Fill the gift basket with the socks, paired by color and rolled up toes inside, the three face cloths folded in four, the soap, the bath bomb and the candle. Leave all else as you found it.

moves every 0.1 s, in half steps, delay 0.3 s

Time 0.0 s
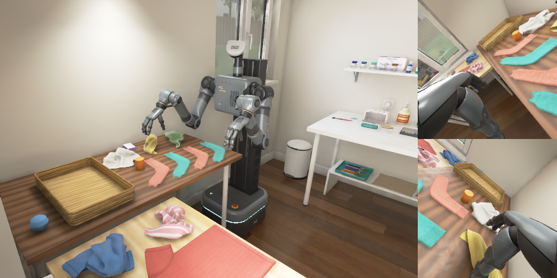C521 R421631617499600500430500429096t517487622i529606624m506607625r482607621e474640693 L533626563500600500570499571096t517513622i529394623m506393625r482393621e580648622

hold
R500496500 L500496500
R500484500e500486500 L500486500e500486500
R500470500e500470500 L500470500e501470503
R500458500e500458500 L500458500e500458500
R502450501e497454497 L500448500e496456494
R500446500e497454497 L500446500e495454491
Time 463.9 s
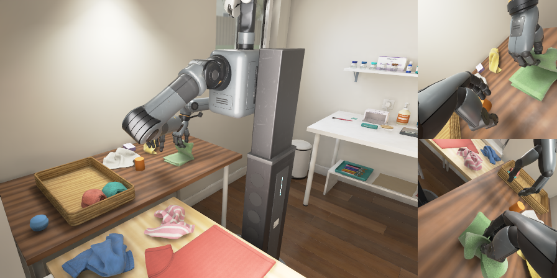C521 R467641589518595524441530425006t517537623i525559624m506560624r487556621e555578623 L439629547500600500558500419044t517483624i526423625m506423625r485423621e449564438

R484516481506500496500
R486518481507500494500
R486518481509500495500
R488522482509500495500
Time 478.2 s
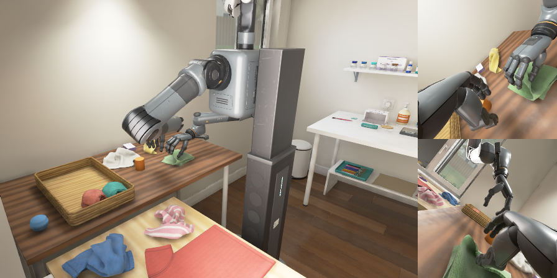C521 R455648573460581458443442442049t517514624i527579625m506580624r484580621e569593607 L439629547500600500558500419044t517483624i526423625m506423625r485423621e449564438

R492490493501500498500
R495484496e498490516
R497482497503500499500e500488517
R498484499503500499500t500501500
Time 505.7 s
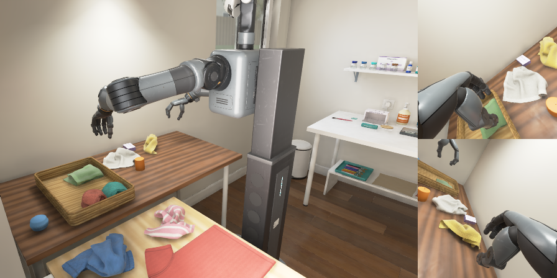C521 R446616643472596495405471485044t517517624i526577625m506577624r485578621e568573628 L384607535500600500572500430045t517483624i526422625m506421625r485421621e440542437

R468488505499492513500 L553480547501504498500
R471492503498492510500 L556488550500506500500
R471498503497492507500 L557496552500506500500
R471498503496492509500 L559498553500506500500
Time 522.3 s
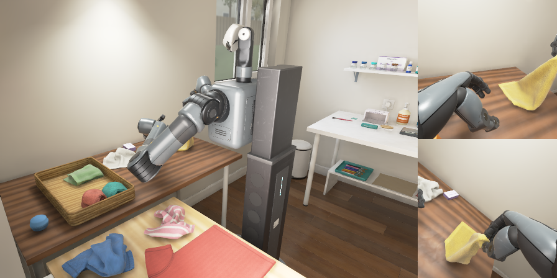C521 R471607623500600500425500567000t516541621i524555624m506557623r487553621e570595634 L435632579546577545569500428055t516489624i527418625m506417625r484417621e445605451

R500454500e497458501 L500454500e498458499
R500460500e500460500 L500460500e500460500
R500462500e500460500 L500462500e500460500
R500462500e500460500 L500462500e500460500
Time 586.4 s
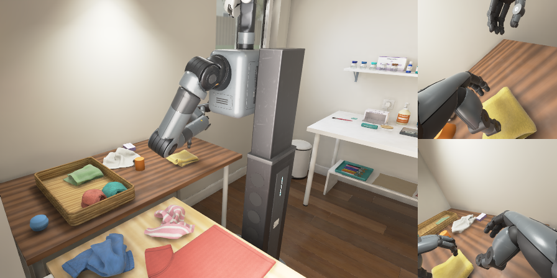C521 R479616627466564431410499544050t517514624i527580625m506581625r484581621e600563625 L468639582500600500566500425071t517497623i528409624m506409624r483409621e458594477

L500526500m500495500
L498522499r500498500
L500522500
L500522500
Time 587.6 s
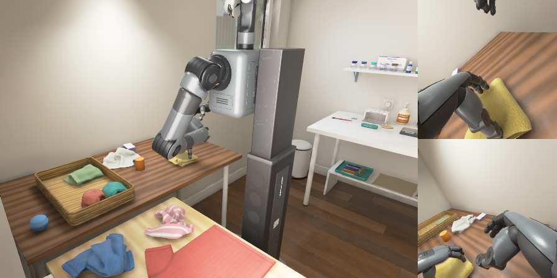C521 R479616627466564431410499544050t517514624i527580625m506581625r484581621e600563625 L468653583500600500567500426086t516505623i528403624m506402624r483402621e461596477

L498506499
L500506500
L500506500
L500506500
L500506500
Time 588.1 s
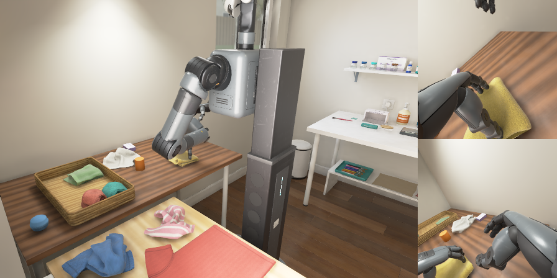C521 R479616627466564431410499544050t517514624i527580625m506581625r484581621e600563625 L468654582500600500567500426086t516505623i528403624m506402624r483402621e461596477

L500506500
L500508500
hold
L500504500
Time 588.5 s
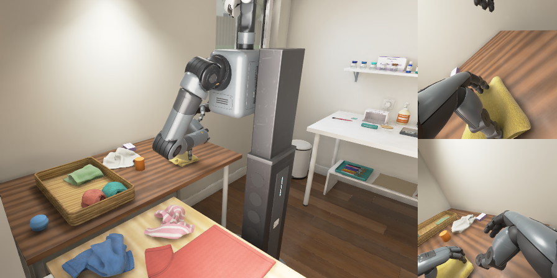C521 R479616627466564431410499544050t517514624i527580625m506581625r484581621e600563625 L468655582500600500567500426086t516505623i528403624m506402624r483402621e461596477

hold
Lt501499500i500499500
hold
Lt501499501
L500504500m500501501
L501506498
Lt501499500
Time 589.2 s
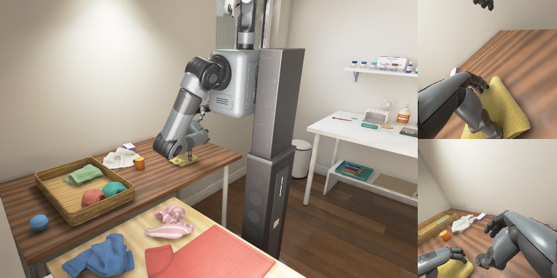C521 R479616627466564431410499544050t517514624i527580625m506581625r484581621e600563625 L468656583500600500567500426086t517505623i528402625m506402624r483402621e462596477

L501506498t501499500i500500501
L501506498t500497500i500503501m500503500r500503500
L501506496t500496501i500504501m500501500r501506500
L505506493t500491502i500506501m500502500
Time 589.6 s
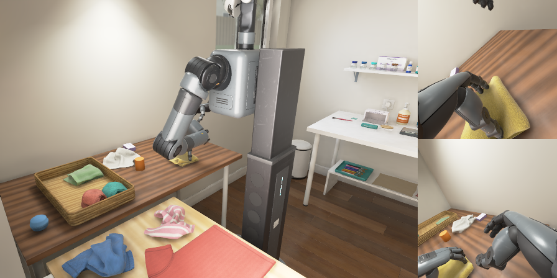C521 R479616627466564431410499544050t517514624i527580625m506581625r484581621e600563625 L468656582500600500567500426086t517504624i528402625m506402625r483402621e462596477

L506506491t500487502i499508501m500503500
L506506491
L505508493498500499500i500505500
L505508493t501494500m500502500
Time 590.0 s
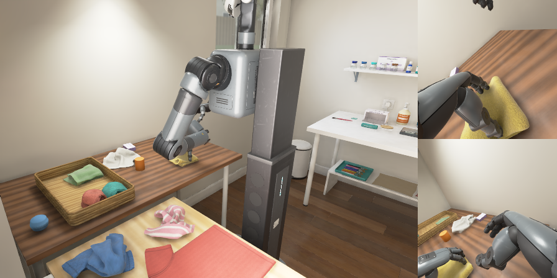C521 R479616627466564431410499544050t517514624i527580625m506581625r484581621e600563625 L468656582500600501567501426082t516502624i528405626m506403625r483406621e462596476

L505506493i500503500r500502500
L503506493t501495500i500504500m500502500
L505506493i500504500m500503500r500503500
L506506491t501496500i500504500r500503500
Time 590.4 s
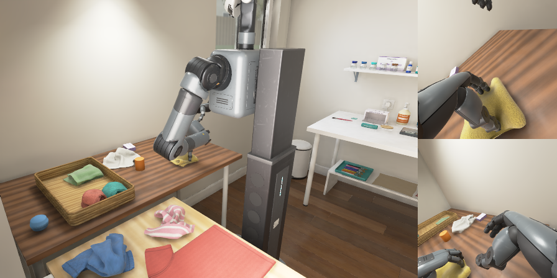C521 R479616627466564431410499544050t517514624i527580625m506581625r484581621e600563625 L470656581500600500567500426070t516494626i528409626m506405625r483407621e462596476

L506506491t501496499i500504499m500503500r500503500
L505506493t501497499i500504500r500503500
L505506493t500496499i500505500m500504500r500504500
L505506493t500494499i499508500m500506500r501507500
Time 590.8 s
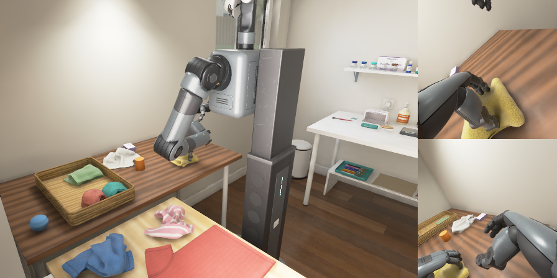C521 R479616627466564431410499544050t517514624i527580625m506581625r484581621e600563625 L470656580500600500567500426063t517489625i527412626m506408624r484410621e463596474

L505506493t500493499i499508499m500507500r501507500
L505506493t501492499i499509499m500508500r501508500
L505506493t501491499i499509499m500508500r501508500
L504506495t501491498i499509499m500508499r501508500
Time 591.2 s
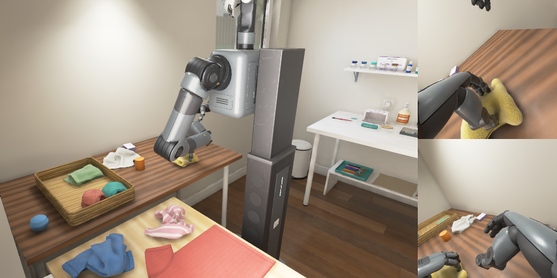C521 R479616627466564431410499544050t517514624i527580625m506581625r484581621e600563625 L471656579500600500567500426053t517485624i527417625m506413624r484415621e463596473

L504506495t500492498i499509499m500507499r501507500
Lt500493499i499508499m500506500r501507500
L502506494t500494499i499507499m500505500
Lt500494499i499506499m500505500r500505500
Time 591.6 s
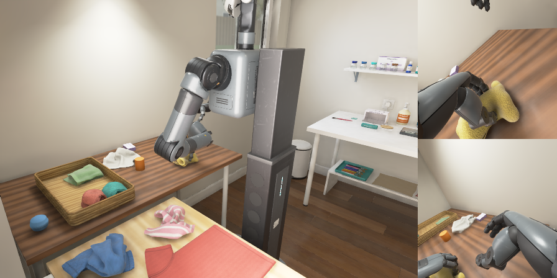C521 R479616627466564431410499544050t517514624i527580625m506581625r484581621e600563625 L472656578500600500567500426038t517477623i526425624m506421624r485423621e464596473

L502506494t500493499i499506499m500504500r500504500
Li499506499m500504500r500504500
L501508496t501493499i499506499m500504500
Lt501493499i499506500m500504500r500503500
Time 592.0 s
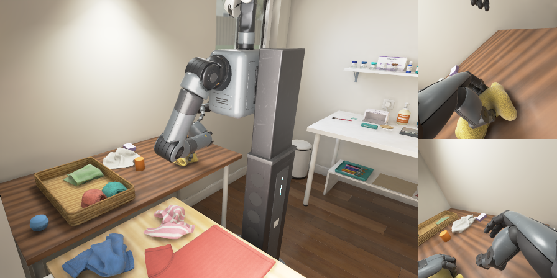C521 R479616627466564431410499544050t517514624i527580625m506581625r484581621e600563625 L473656577500600500567500426029t517473622i526430624m506426623r485429621e464597472

Li499507500m500504500r500503500
Lt500492498i499507499r500503500
Lt501491498i499508498m500505499r500504500
Lm500505499
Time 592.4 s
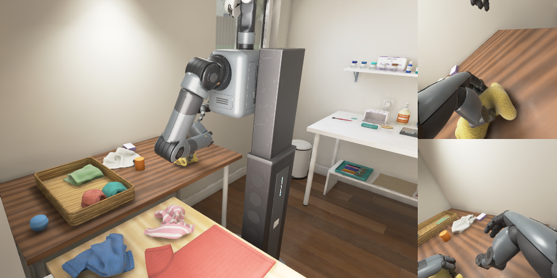C521 R479616627466564431410499544050t517514624i527580625m506581625r484581621e600563625 L473657577500600500567501426026t517472623i525431624m506429624r486433621e464597472

L501506496
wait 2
L501494498
L501482498t501490498r500502499
L499474497
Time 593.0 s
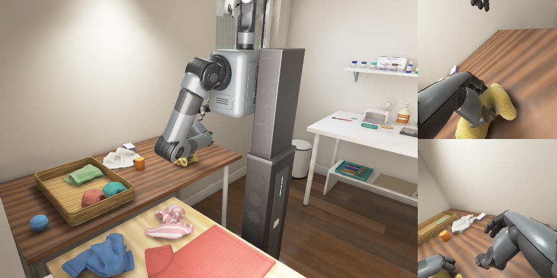C521 R479616627466564431410499544050t517514624i527580625m506581625r484581621e600563625 L473656577500600500567501426024t517472623i525433624m506431624r486435622e464597472

L498470499i499507499m500504500
L498470499498500499500r500502500
L498468499t500490497m500504499
L488460491t501489497i499508498m500504499r500503500
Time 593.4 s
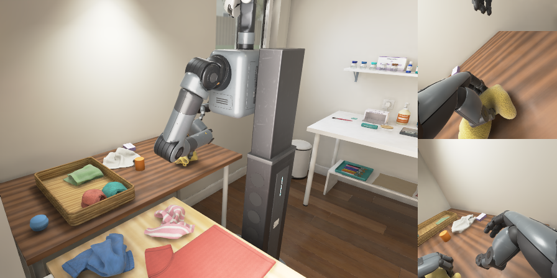C521 R479616627466564431410499544050t517514624i527580625m506581625r484581621e600563625 L473652577500600500567500426022t517471623i525434624m506432624r486436621e464596472

L479450481m500504499e478484480
L475446477
L475444477m500504499
L476446478
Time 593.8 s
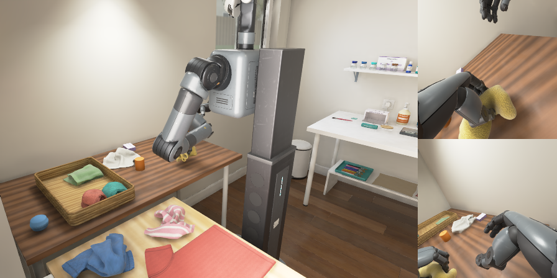C521 R479616627466564431410499544050t517514624i527580625m506581625r484581621e600563625 L471644575500600499567499426021t517471623i525435625m506433624r486438621e463596471

L473450476
L458464464
L443478449e474458440
L435484442e473446431
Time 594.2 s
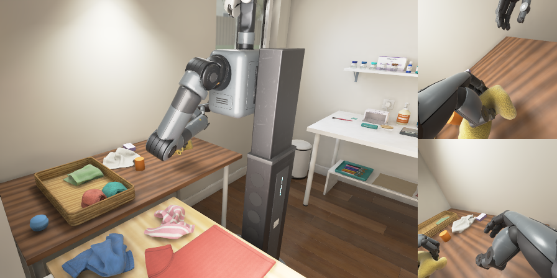C521 R479616627466564431410499544050t517514624i527580625m506581625r484581621e600563625 L465631570501600499567499426021t517472623i525435625m506433624r486438621e457591464

L435486442e479444434
L434486444500498500500e484442438
L434484444e486436438
L436484445e489430442
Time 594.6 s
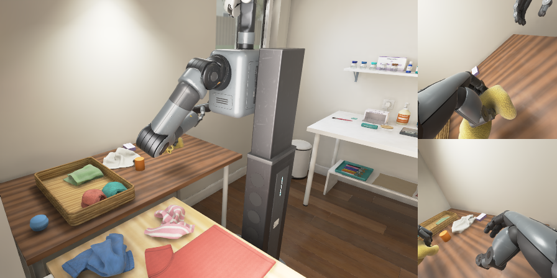C521 R478616627466564431410499544050t517514624i527580625m506581625r484581621e600563625 L451627558501600499567499426021t517472623i525435625m506433624r486438621e452580451

L435486442e492424445
L431492441499498502500e494422450
L427498439e498422456
L425500438500496500500e500420461
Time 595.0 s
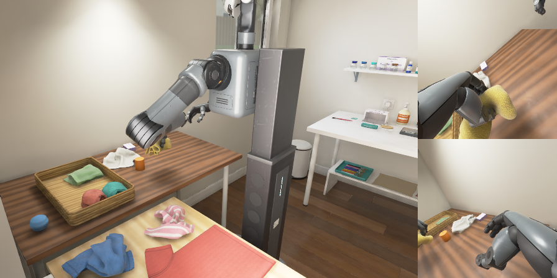C521 R479616627466564431410499544050t517514624i527580625m506581625r484581621e600563625 L437624546501600499568499426021t517472623i525435625m506433624r486438621e450565438

L426500436e499416470
L426500436
L424500436499498502500
L424500438499496502500
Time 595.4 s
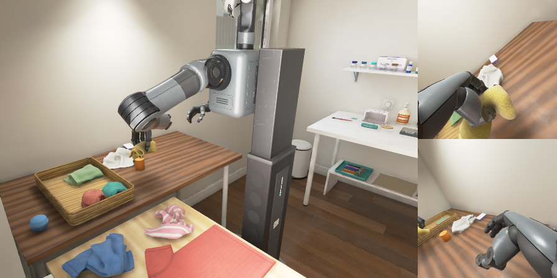C521 R479616627466564431410499544050t517514624i527580625m506581625r484581621e600563625 L421624532501600499569499428021t517472623i525435625m506433624r486438621e449547429

L427500439
L437506447500498500500
L445512455500498500500
L449514456
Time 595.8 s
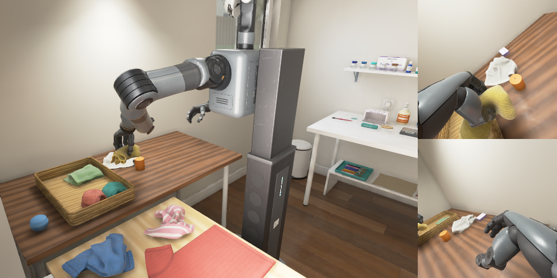C521 R479616627466564431410499544050t517514624i527580625m506581625r484581621e600563625 L405624518501600499570499429021t517472623i525435625m506433624r486438621e449533427

L450514457499498502500
L450516457
L453516462500498500500
L466524472
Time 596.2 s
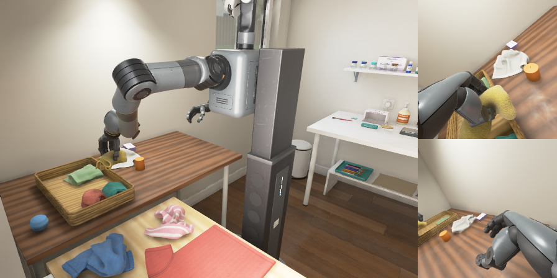C521 R479616627466564431410499544050t517514624i527580625m506581625r484581621e600563625 L393627509501600499571499430021t517472623i525435625m506433624r486438621e449529428

L481534484
L489538489
L488538491
L488538491
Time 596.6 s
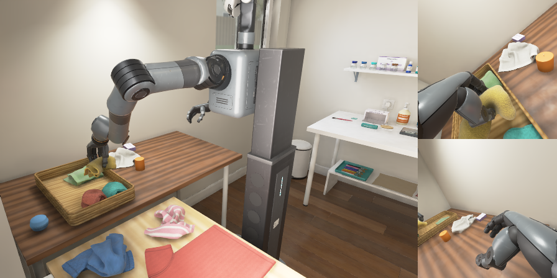C521 R479616627466564431410499544050t517514624i527580625m506581625r484581621e600563625 L386632502501600499571499430021t517472623i525435625m506433624r486438621e448532428

L490536492
L494522493
hold
hold
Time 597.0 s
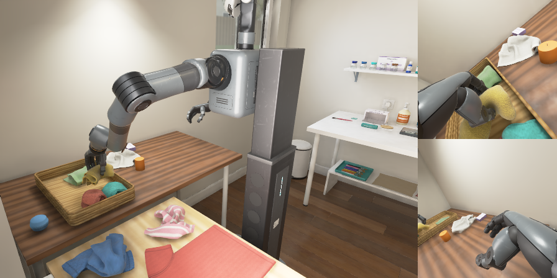C521 R479616627466564431410499544050t517514624i527580625m506581625r484581621e600563625 L384640501501600499571499430021t517472623i525435625m506433624r486438621e448538429

hold
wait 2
L500502500
L499510504
L497518507
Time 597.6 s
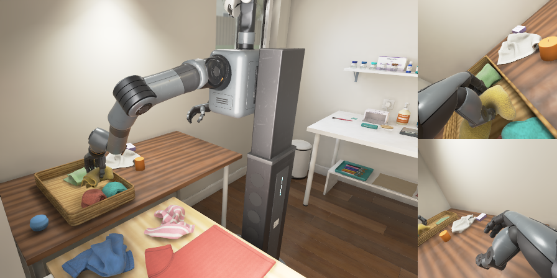C521 R479616627466564431410499544050t517514624i527580625m506581625r484581621e600563625 L383641500501600499571499430021t517472623i525435625m506433624r486438621e448540429

L496522509502498501500
L494522509
L498522506
L499524502
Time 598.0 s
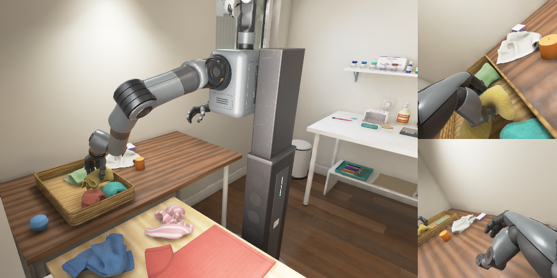C521 R479616627466564431410499544050t517514624i527580625m506581625r484581621e600563625 L383644501501600499572499430021t517472623i525435625m506433624r486438621e448543430

L500526500
L499522502
L502514501
hold
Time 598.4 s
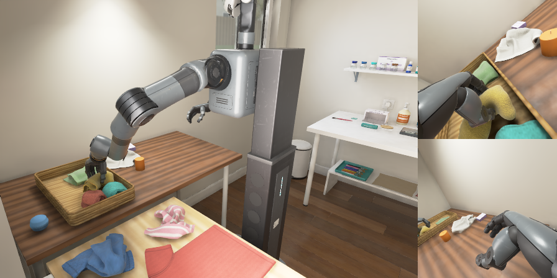C521 R479616627466564431410499544050t517514624i527580625m506581625r484581621e600563625 L383650502500600500572500431021t517472623i525435625m506433624r486438621e448549431

hold
L500500500
hold
L498502499
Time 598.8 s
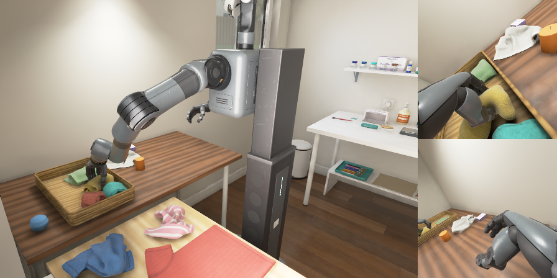C521 R479616627466564431410499544050t517514624i527580625m506581625r484581621e600563625 L383652502500600500572500430021t517472623i525435625m506433624r486438621e449552432

L498506499
L500508500
L500508500
L500506500
L500508500
